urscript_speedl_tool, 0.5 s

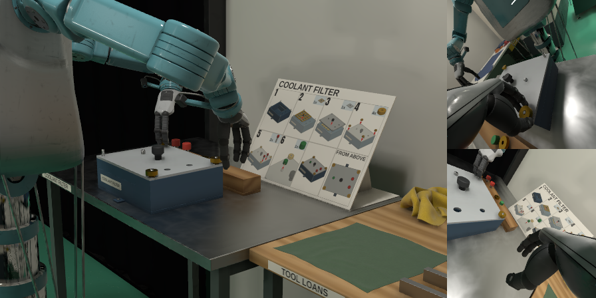R 22 363 1369, 0 100 0, 47 0 89, 49, tips 16 15 124, 23 79 125, 6 79 125. L -168 401 1741, 0 100 -1, 4 1 100, 22, tips 16 -29 124, 24 -66 125, 6 -66 124. Base. Camera 511, 0 24 97, 100 0 0

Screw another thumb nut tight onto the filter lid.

speedl(in_tool([0.000, 0.000, 0.000, 0.00, 0.00, 0.00]), a=5) # right
rq_move(126) # right
set_thumb([0.000, 0.000, 0.000]) # right
set_index([0.000, 0.000, 0.000]) # right
set_middle([0.000, 0.000, 0.000]) # right
speedl(in_tool([0.001, 0.000, 0.002, 0.00, 0.00, 0.00]), a=5) # left
rq_move(172) # left
set_thumb([-0.001, 0.027, 0.004]) # left
set_index([0.002, -0.023, 0.003]) # left
set_middle([0.000, -0.019, 0.002]) # left
set_base([0.000, 0.000, 0.000])
